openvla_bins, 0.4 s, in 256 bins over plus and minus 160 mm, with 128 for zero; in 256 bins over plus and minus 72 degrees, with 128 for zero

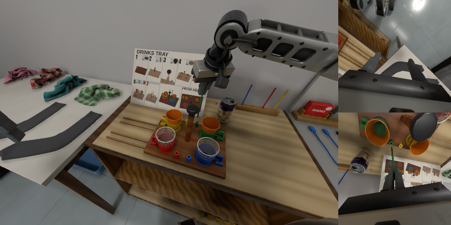R 124 -80 450, -7 49 87, -98 12 -14, 5. L -360 53 244, 0 75 66, -98 15 -16, 75. Base. Head -13 41. Camera 444, 0 -75 -66

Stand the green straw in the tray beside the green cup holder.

128 136 129 128 128 128 0 128 128 128 128 128 128 173 128 128 128 128 128
